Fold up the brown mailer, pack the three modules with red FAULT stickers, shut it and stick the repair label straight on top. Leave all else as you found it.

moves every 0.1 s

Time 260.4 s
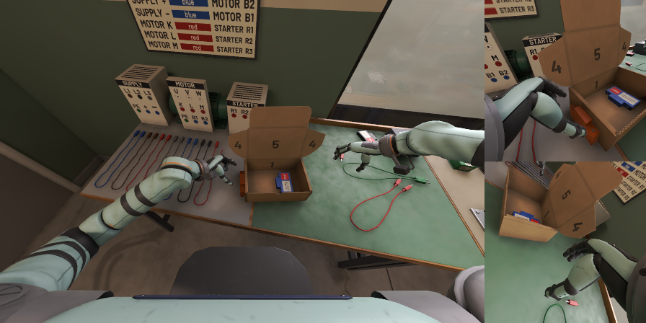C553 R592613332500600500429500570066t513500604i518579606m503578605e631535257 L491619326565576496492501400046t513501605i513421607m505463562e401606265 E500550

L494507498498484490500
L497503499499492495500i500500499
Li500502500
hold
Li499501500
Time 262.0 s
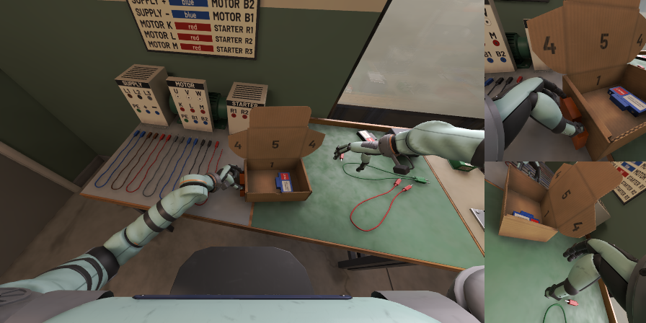C553 R592614332500600500429500570066t513500604i518579606m503578605e630535257 L499631326571571501502500400037t513495604i513428605m505463563e411616256 E500550

Lt499495500i500506500
Lt500488499i501513499m500500498
Lt500481498i501520497m500500497
Lt501480498i502519497
Lt501480497i502519496m500500497
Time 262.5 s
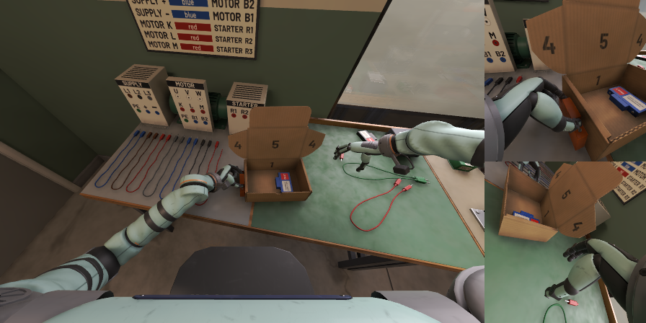C553 R592614332500600500429500570066t513500604i518579606m503578605e630535257 L499631326570571501502500400025t514488604i513436605m505463559e412616256 E500550

Lm500500497
hold
Lt500481496m500500497
Lt500485497i501515497
Lt499491499i500509499m500500498
Lt499492499i500508499m500500498
hold
L499500500t500490499i501510499m500499498
Lt500491499i501509499
Lt500488499i501511499
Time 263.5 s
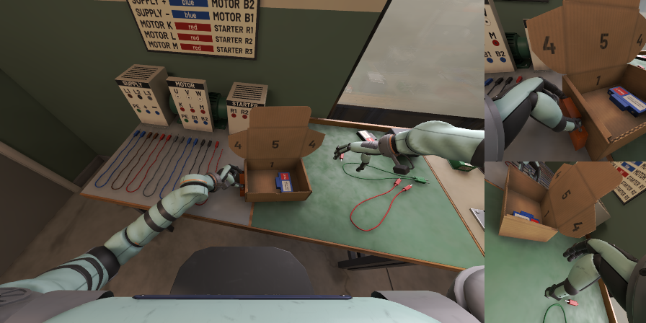C553 R592614332500600500429500570066t513500604i518579606m503578605e630535257 L499631327571571501502500400027t514488604i513436605m505462553e412616256 E500550

L498495499500500501500t500485498i501514498
L497489499500500503500t500483497i501516497
L498484499500500504500t500487498i501513497
L498482499500500505500t500492499i501509499
L499480499500500509500
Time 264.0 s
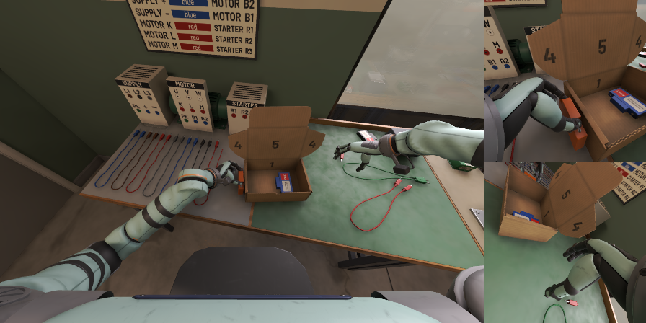C553 R592614332500600500429500570066t513500604i518579606m503578605e630535257 L498625326565576501502500400027t512488604i513435605m505462553e412615259 E500550

L501478499500500513500t501489499i501511499
L502477499499500517500t501487498i501513497
L503478499499500522500t502485498i502515497
L504480500500500524500t502483497i502517496
L504482499500500523500t502480497i502518496
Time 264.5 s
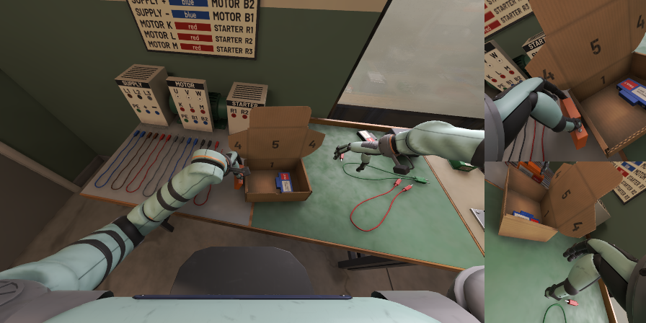C553 R592614332500600500429500570066t513500604i518579606m503578605e630535256 L498615326533595501502500400026t513488604i513436605m505462553e424612274 E500550

L510486499499500522500i502519496e539490524
L519490499499500521500t501480496e540485526
L532492500500500519500e543478530
L543494501500500518500e549471530
L544495500500501518500e549468525
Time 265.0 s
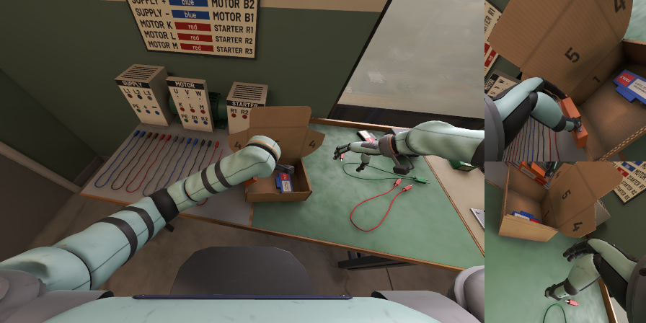C553 R592614332500600500429500570066t513500604i518579606m503578605e630535256 L514612327496600500502500400026t513487604i513435605m505462553e447602289 E500550

L538495499500501516500e543468519
L524502498500500513500e528473514
L508511498500500510500e513481511
L500517499500500508500e504485509
L499520499500500507500e503487508
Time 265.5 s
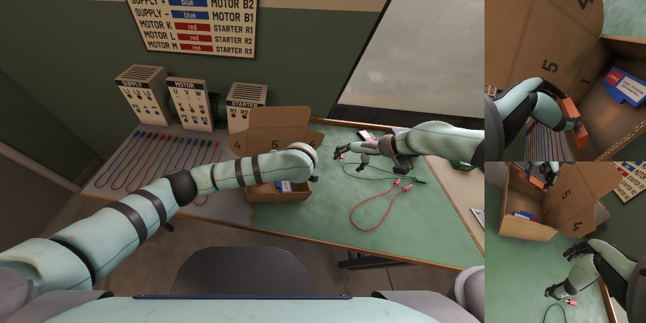C553 R591614332500600500429500570066t513500604i518579606m503578605e630535257 L522618327473596500502501400026t513487604i513435605m505462553e460589296 E500550

L499514499499500504500e502490506
L499505499
L499499499500500500500
L499498498
hold
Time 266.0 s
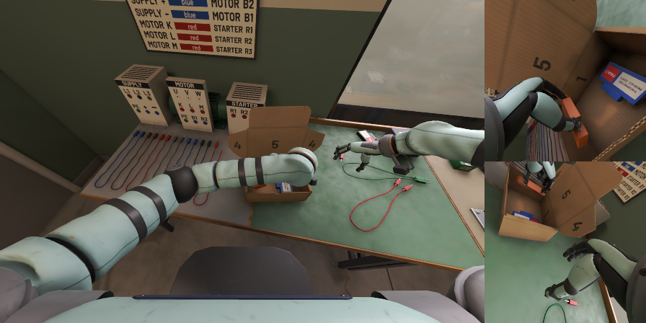C553 R591614332500600500429500570066t513500604i518579606m503578605e630535256 L522621327470596499502500400026t513487604i513435605m505462553e461587297 E500550

hold
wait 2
L498498499
hold
L498498498
Lt502481496
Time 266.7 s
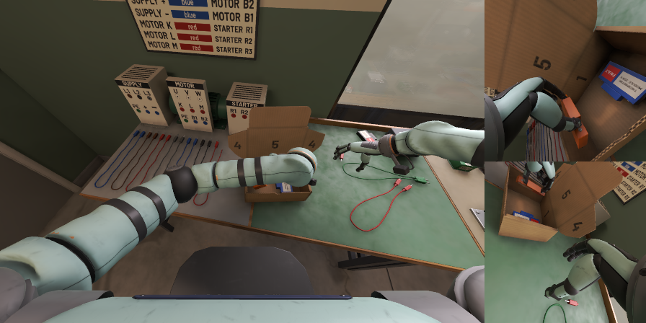C553 R591614332500600500429500570066t513500604i518579606m503578605e630535256 L521621327471596499502500400026t513487604i513435605m505462553e460587297 E500550

hold
L499501499
L499510499e498495504
L498518499e497493505
L498521499e498498502
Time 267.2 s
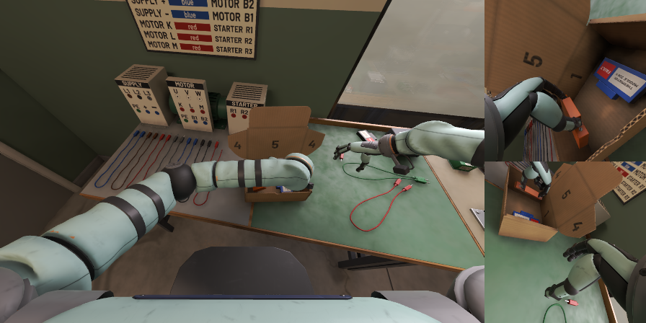C553 R591614332500600500429500570066t513500604i518579606m503578605e630535256 L521627327470596500502500400026t514487604i513435605m505462553e460586298 E500550

L498519499e500502499
L498515499
L499510499
L501508499
L502508498
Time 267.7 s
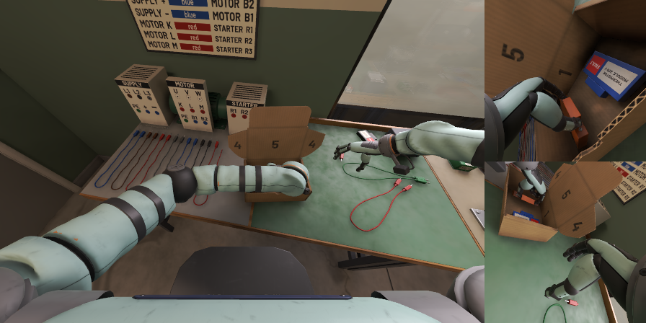C553 R591613332500600500429500570066t513500604i518579606m503578605e630535256 L522635327470596499502500400026t514487604i513435605m505462553e460587297 E500550

L504508498e507496500
L506507499e508493501
L505508499e508494501
L503508499t501483497i501518496e507495501
L502506499e505495501
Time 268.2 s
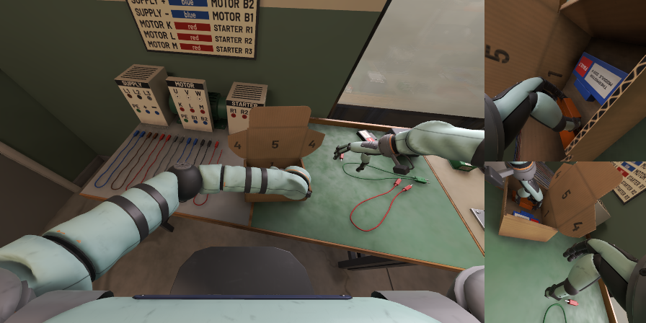C553 R591614332500600500429500570066t513500604i518579606m503578605e630535256 L524640327470595500502500400026t513487604i512435605m505462553e463585297 E500550

L500504499t501489498i501511498e504495501
Lt500497500i501503500
L499499499t500501500i501499500
Lt500501500i501499500
Lt500501500i500498500
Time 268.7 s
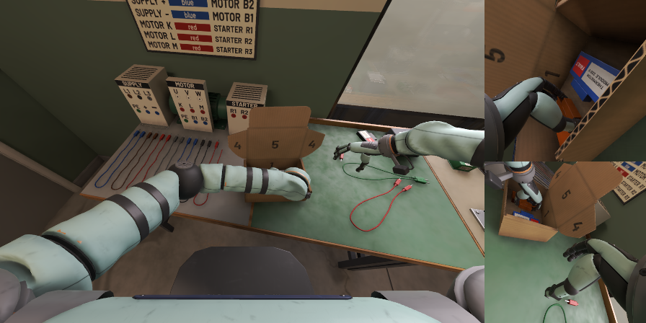C553 R591614332500600500429500570066t513500604i518579606m503578605e630535257 L525641327470596499502500400029t513489604i513433605m505462553e464584298 E500550

Lt500502500i500498500
Lt500506500i500493500m500501502
Lt500508500i500492500m500501506
Lm500502506
Lt500503500m500501506
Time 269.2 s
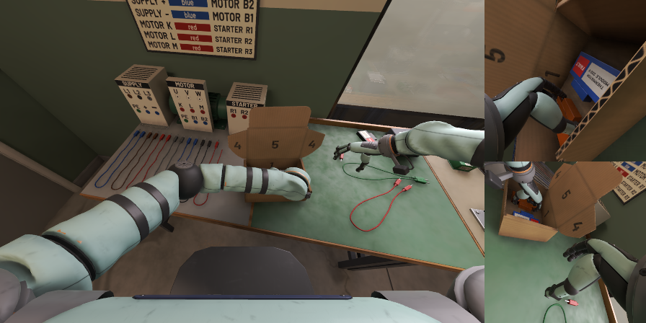C553 R591614332500600500429500570066t513500604i518579606m503578605e630535257 L525641327471596499502500400039t513497605i513425605m505464558e464584298 E500550

Lm500500505
hold
hold
hold
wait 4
L501489499t500501500i500499500e503491505
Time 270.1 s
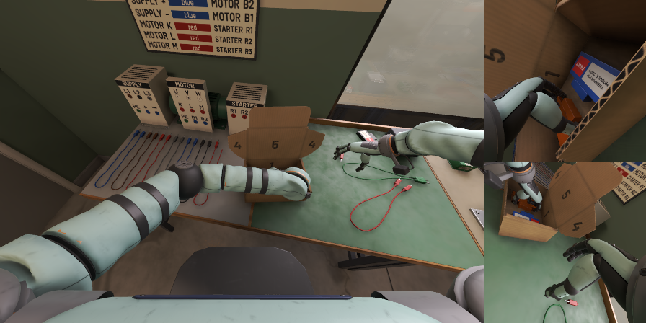C553 R591614332500600500429500570066t513500604i518579606m503578605e630535257 L525641327471596499502500400040t513497604i513425605m505464562e464584298 E500550

L502480499t500502500i500498500e503480510
L501475499500501499500e501473513
L498471499500502498500t500502500i500497500e496473513
L494465497500505495500i500498500
L489461497499508491500t500502500i500498500
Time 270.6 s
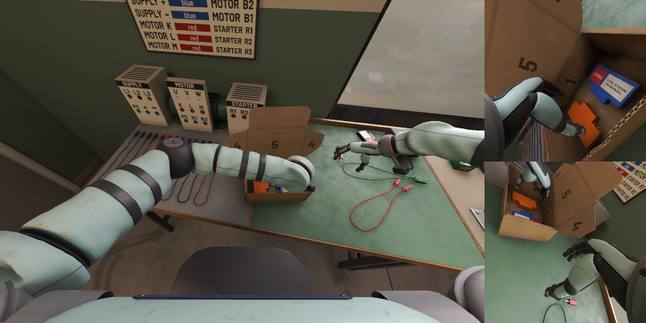C553 R591614332500600500429500570066t513500604i518579606m503578605e630535257 L524625327476597501496500400044t513500604i513422605m505464562e461572305 E500550

L484465496499511490500
L477472495499513491500
L463479493498516493500
L449484490498518495500
L439489489498520496500
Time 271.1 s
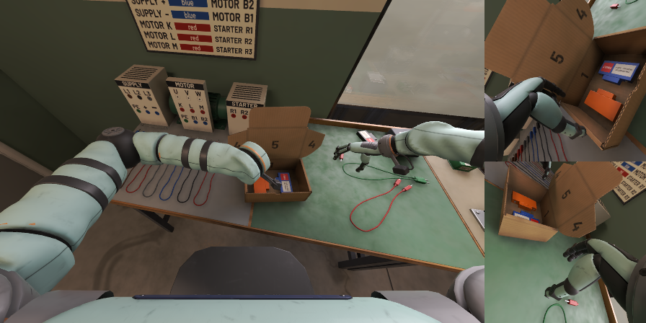C553 R591614332500600500429500570066t513500604i518579606m503578605e630535256 L509614324490599503471500404046t513501604i513421605m505464562e431568309 E500550

L434494491497521497500t500499500
L432499502497521497500
L433502515497522496500
L441503522498520496500
L452503523499515497500
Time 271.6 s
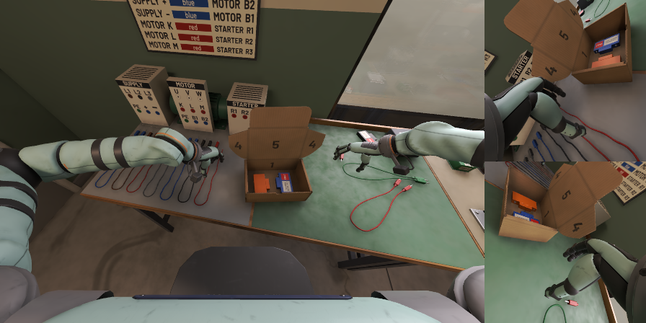C553 R592614332500600500429500570066t513500604i518579606m503578605e631535257 L473614329499600500434500425045t513500604i513421605m505464562e390563290 E500550

L473501514500508498500
L492499504
hold
L500499499
hold
Lt499501500i501499500m500500504
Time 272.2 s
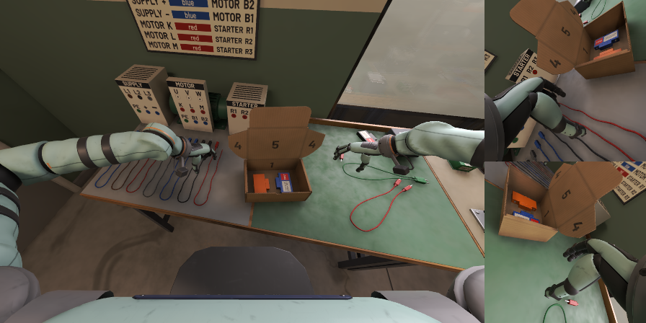C553 R592614332500600500429500570066t513500604i518579606m503578605e630535257 L468614332500600500431500428045t513500604i513421605m505464562e384560285 E500550

Lt499504500i502495500m499496519
Lt500508499i504492499m498477536
Lt500509499i504494500m498456539
Li503494499m499455525
Lt500504499m500465509
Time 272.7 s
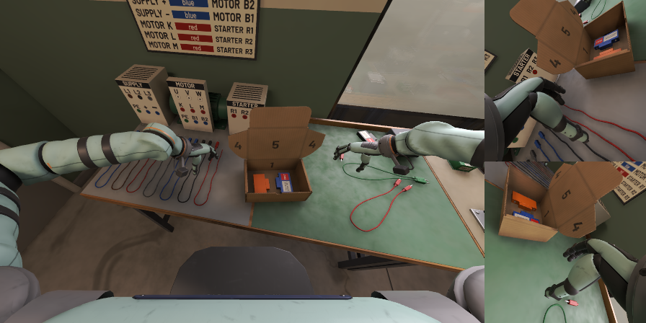C553 R592614332500600500429500570066t513500604i518579606m503578605e630535257 L468614332500600500431500428076t513509604i517413605m503429605e384560285 E500550

Lm500482500
hold
hold
hold
hold
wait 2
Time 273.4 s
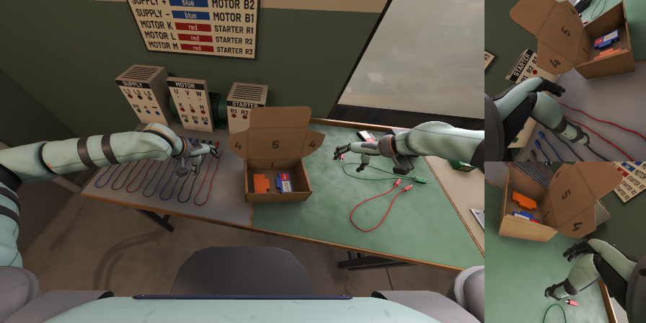C553 R592614332500600500429500570066t513500604i518579606m503578605e630535257 L468614332500600500431500428080t513510603i517411604m503411605e384560285 E500550

R501499503500499500500
R503500507
R502500505
hold
R500498499
hold
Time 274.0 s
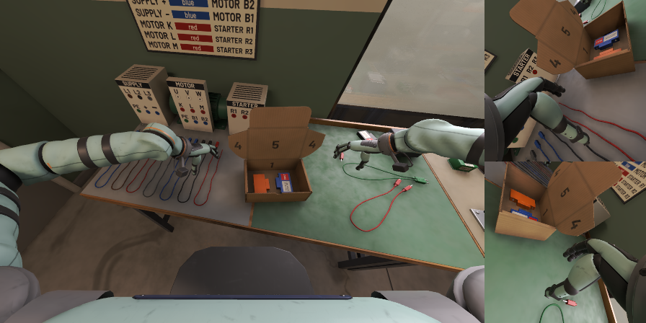C553 R593614334500600500428500569066t513500604i518579606m503578605e630536258 L468614331500600500431500428080t513510603i517411604m503411605e384560285 E500550

hold
hold
L499499500500501500500
B499499501
L499498500 B499497503
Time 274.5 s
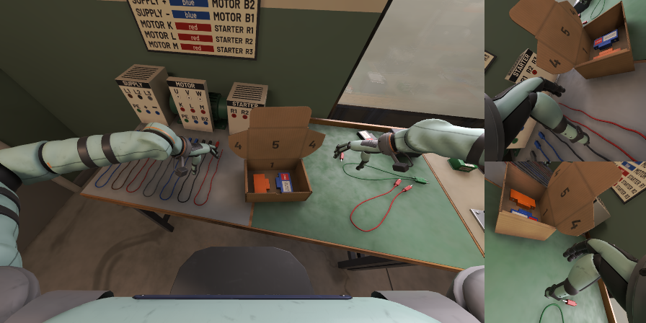C553 R593614334500600500428500569066t513500604i518579606m503578605e630536258 L468614332500600500430500428080t513510603i517411604m503411605e385560285 E500550

R499498497 L499498501 B498496504
R500499497500501500500 L500499502500501500500 B498496504
R499499498 L500499502 B498496504
R498498498500501500500 L498498503500501500500 B498495505
R498498498500502500500 L497499504500501500500 B497494507
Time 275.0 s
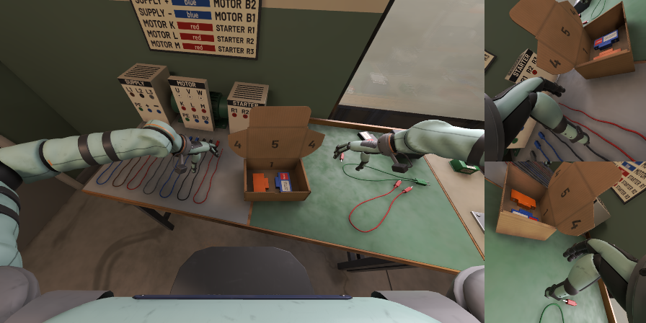C553 R593614334500600500429500571066t513500604i518579606m503578605e630536258 L468614334500600500429500429080t513510603i517411604m503411605e385560286 E500550

R498498498 L498499504500502500500 B496493508
R498498497501501500500 L499498504 B496492508
R498498497501502500500 L499498504500502500500 B496491508
R498499497500502500500 L499498505500502500500 B496491509
R498499497500502500500 L498499507501502500500 B495491510
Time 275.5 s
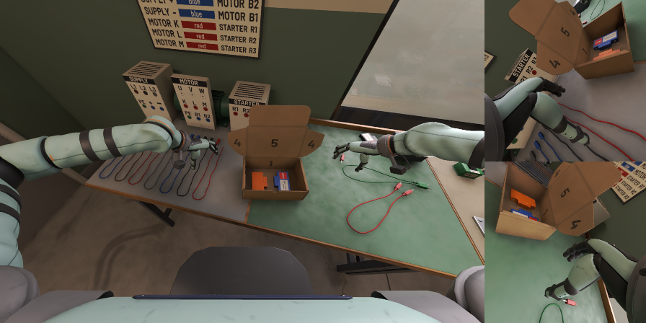C553 R591614333500600500432500573066t513500604i518579606m503578605e630535257 L467614337500600500427500432080t513510603i517411604m503411605e385559287 E500550

R498499497500502500500 L497499507500502500500 B495490511
R497498497500502500500 L497499506500502500500 B494489511
R497498497500503500500 L498498506500502500500 B494488512
R498498496500503500500 L499498507500503500500 B494488512
R498498497500502500500 L499499508500503500500 B494487513
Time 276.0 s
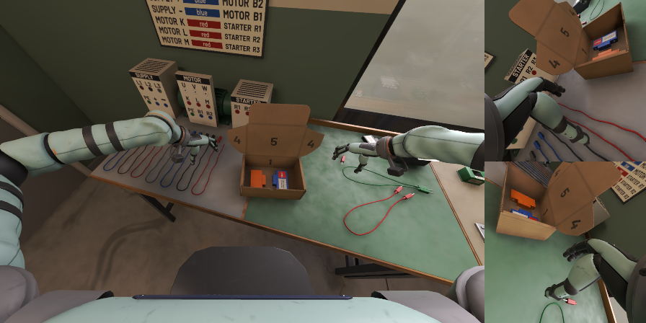C553 R590614332500600500435500576066t513500604i518579606m503578605e630534256 L466614342500600500423500436080t513510603i517411604m503411605e386559289 E500550

R497499497500502500500 L498499509501502500500 B494487513
R496499497500503500500 L498498510501503500500 B494487514
R496499497500503500500 L498498509500503500500 B493486514
R496498496500503500500 L497499509500503500500 B493486514
R497498496500503500500 L498499509500503500500 B493486515
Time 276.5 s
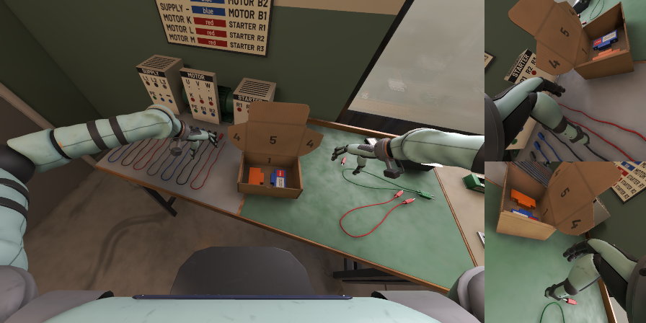C553 R589614330500600500440500580066t513500604i518579606m503578605e630534255 L465614347500600500420500440080t513510603i517411604m503411605e388559291 E500550

R497498496500503500500 L499498509500503500500 B493485515
R496499497500503500500 L498499510501503500500 B493485515
R496499497500503500500 L499499511501503500500 B493485516
R495498497500503500500 L499499511500503500500 B492485516
R496498496500503500500 L499498510500503500500 B492484516
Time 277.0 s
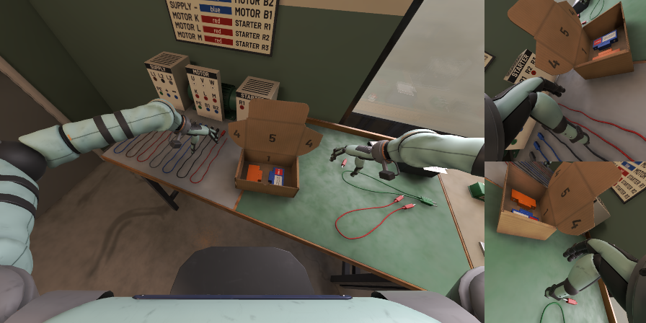C553 R587614329500600500444500583066t513500604i518579606m503578605e630533254 L464614353500600500417500445080t513510603i517411604m503411605e391560293 E500550

R496498496500503500500 L499497509500503500500 B493484515
R496499496500503500500 L499498510500503500500 B493485515
R496499497500503500500 L499499511501503500500 B492485516
R496498497500504500500 L499499510501503500500 B492485516
R496498497501504500500 L499499510500503500500 B493485516
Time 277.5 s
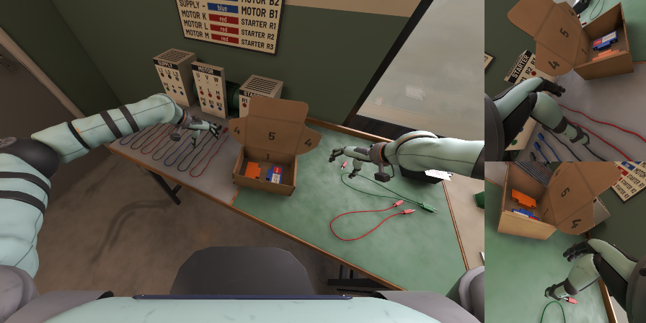C553 R585614328500600500450500587066t513500604i518579606m503578605e630533254 L464614360500600500413500450080t513510603i517411604m503411605e394561296 E500550

R496498497501503500500 L499499510500503500500 B493485515
R496499497500503500500 L500498510500503500500 B493485515
R496499497500503500500 L500498509500503500500 B493485515
R496499497500503500500 L500498509501503500500 B493486514
R496498497500503500500 L500499509501503500500 B493486514
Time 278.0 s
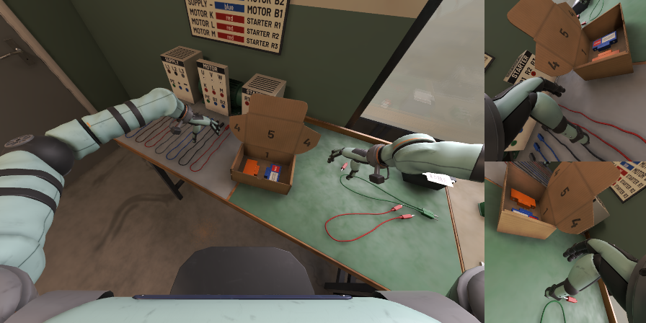C553 R583614327500600500455500589066t513500604i518579606m503578605e630533254 L464614365500600500410500455080t513510603i517411604m503411605e399563299 E500550

R496498497500502500500 L500499509 B494487514
R496498497500502500500 L500498509500502500500 B494487513
R496499498500503500500 L500499508500503500500 B494488513
R496499498500503500500 L500499507501503500500 B494488513
R496498497500502500500 L500498507501502500500 B494488512
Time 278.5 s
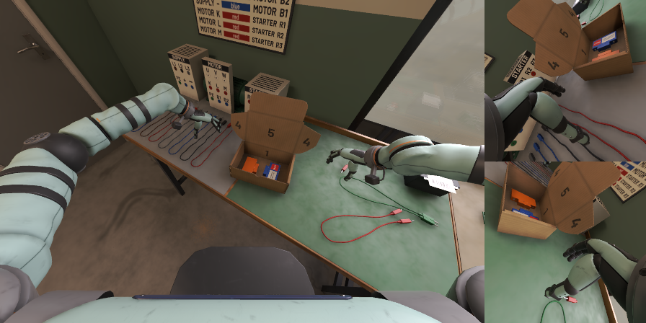C553 R581614326500600500459500591066t513500604i518579606m503578605e630533254 L465614370500600500408500460080t513510603i517411604m503411605e404564302 E500550

R496498497500502500500 L500498507500502500500 B495489511
R497499498500502500500 L501498506500502500500 B495490510
R497499499500502499500 L500499506500502500500 B495490510
R497498498500502500500 L500499505500502500500 B496491509
R497498498 L500498505 B496492508
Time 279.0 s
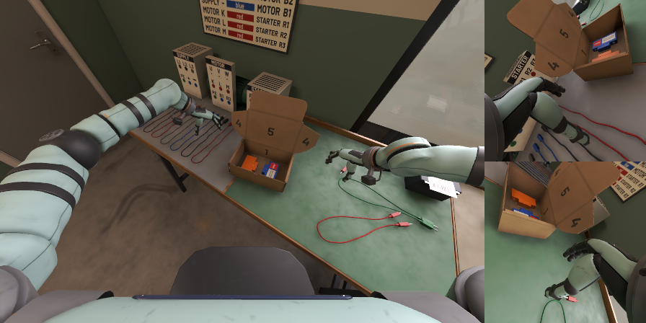C553 R580614325500600500463500593066t513500604i518579606m503578605e630534254 L465614375500600500407500463080t513510603i517411604m503411605e410564304 E500550

R497498498500501500500 L500499505501501500500 B496492508
R497498498500502499500 L499499504501502500500 B496493508
R497498498 L500498503 B497494506
R497498498500501500500 L500498502500501500500 B498495505
L499499502 B498495505
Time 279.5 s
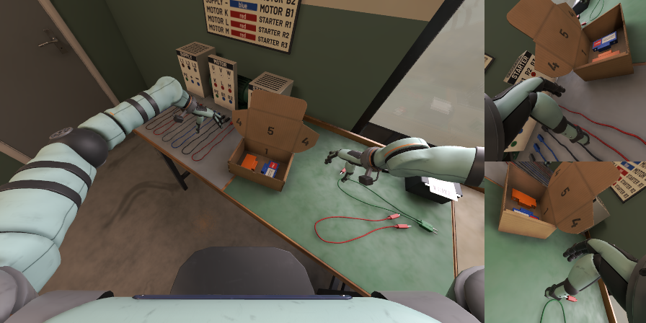C553 R579614325500600500465500594066t513500604i518579606m503578605e630534255 L466614377500600500406500466080t513510603i517411604m503411605e413564305 E500550

R498499499500501500500 L499499502 B498496504
L500498501500501500500 B498497503
B499498502
L499498499
B500500501
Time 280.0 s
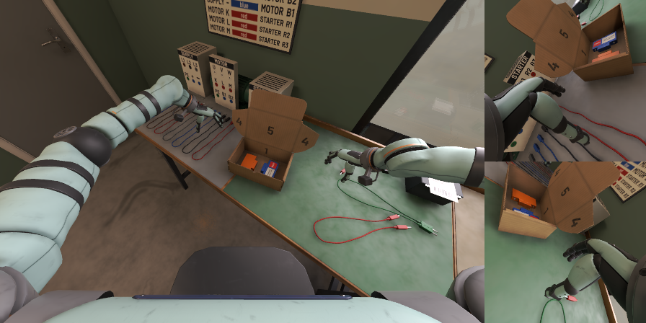C553 R579614325500600500466500594066t513500604i518579606m503578605e630534255 L466614378500600500406500467080t513510603i517411604m503411605e415564306 E500550

hold
L499499499
hold
hold
hold
hold
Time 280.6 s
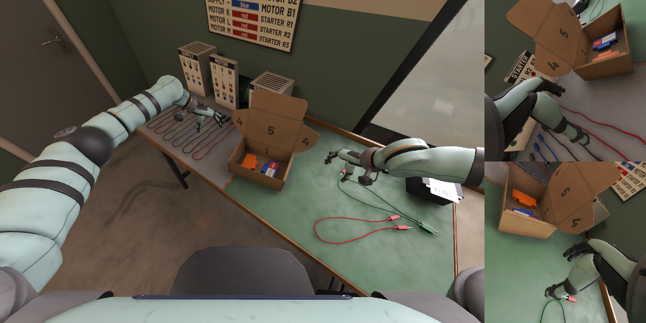C553 R579614325500600500466500594066t513500604i518579606m503578605e631534255 L466614378500600500406500466080t513510603i517411604m503411605e415564306 E500550

hold
hold
R512499503501512501500t500499500m500501500
R526500507502525502500i500501500
R532500509503532502500
R535499510503536502500t500499500i500502500m500501500
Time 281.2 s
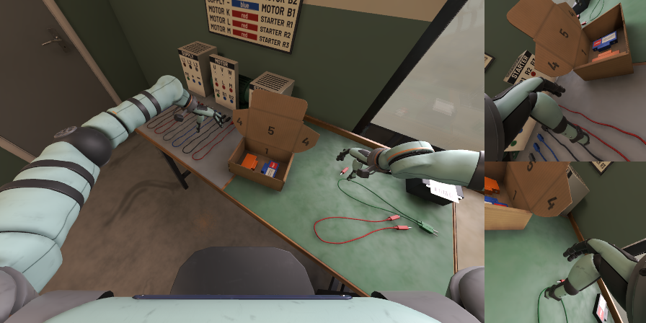C553 R590615328497600503503497600068t512499604i518580606m503579605e631535253 L466614378500600500406500466080t513510603i517411604m503411605e415564306 E500550

R537499511503540503500m500501500
R538500511503542503500t500499500m500502500
R540500512504542502500t500499500
R541500512504543502500t500499500i500501500
R542500512503543503500t500499500m500501500e495508519
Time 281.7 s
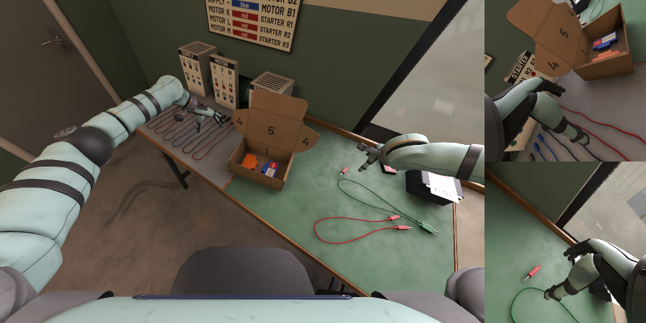C553 R613616335496599511574495567071t512498604i518582606m503581605e631538256 L466614378500600500406500466080t513510603i517411604m503411605e416564306 E500550

R541500512503542503500t500499500m500501500e494508521
R541500512503540502500e493510522
R541501512503537502500t500499500i500501500m500502500e492511523
R540501512502534502500m500501500
R538501512502529501500t500498500i500501500m500502500
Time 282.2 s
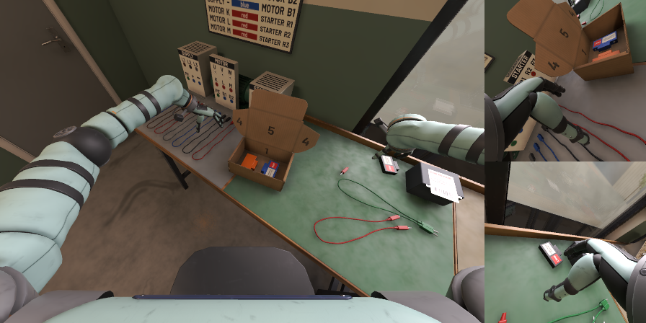C553 R636617342501599517600498503074t512496604i518583606m503583605e628542266 L466614378500600500406500466080t513510603i517411604m503411605e415564305 E500550

R536502511502523501500m500501500
R535503510501518501500
R534508510501512500500
R532514510501507500500
R528518509501505500500
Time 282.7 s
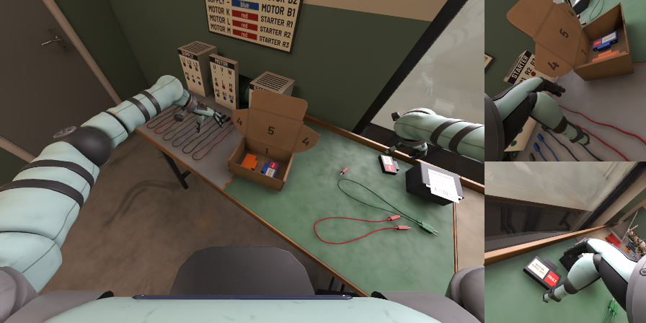C553 R655623349504598518597500477076t512495604i518583606m503583605e623550275 L466614378500600500406500466080t513510603i517411604m503411605e415564305 E500550

R523518507
R513510504500501499500
R503502500
hold
hold
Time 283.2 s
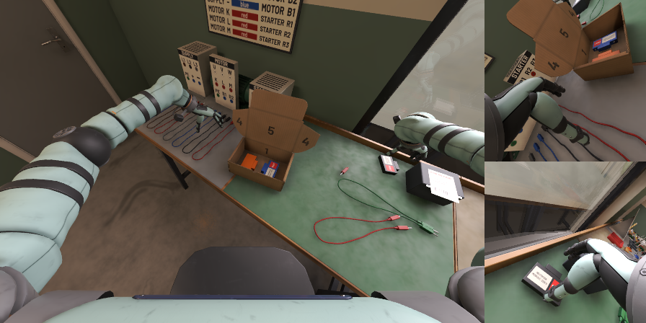C553 R660627350505598518597500475076t512495604i518583606m503583605e620556279 L466614378500600500406500466080t513510603i517411604m503411605e415564305 E500550

hold
hold
R498498500
hold
R498498500
hold
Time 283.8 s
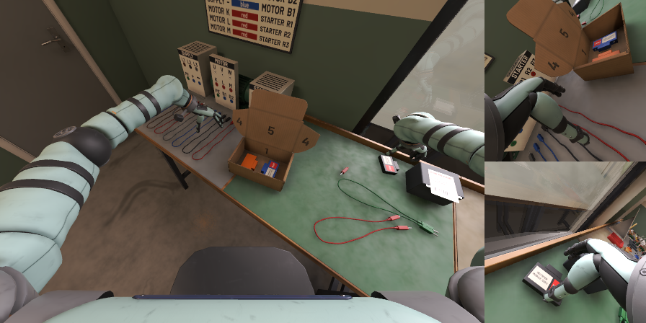C553 R660627350505598518597500475076t512495604i518583606m503583605e619556280 L466614378500600500406500466080t513510603i517411604m503411605e415564305 E500550

hold
hold
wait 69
R500507498
R502517497500501500500t500502501
R502521498t500501500
